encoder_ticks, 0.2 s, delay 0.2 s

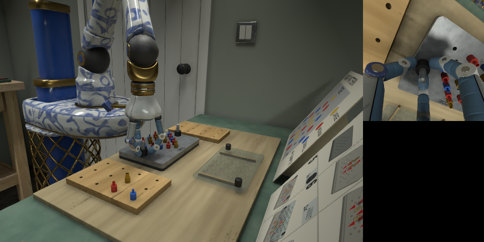R joints 9 27 -19 122 15 34 -127, 405 -161 49, -1 0 -100, 1 100 0, 23, tips 0 -20 146, 16 9 146, -17 10 146. Torso joints 507. Base. Camera 764 -625 301, -45 85 -28, 88 48 3
2151,2354,1837,3435,2217,2431,598,23,0,-20,146,16,9,146,-17,10,146,507,0,0,2048

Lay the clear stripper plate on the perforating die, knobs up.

2149,2348,1835,3435,2214,2437,601,27,0,-22,146,18,11,146,-19,11,146,507,0,0,2048
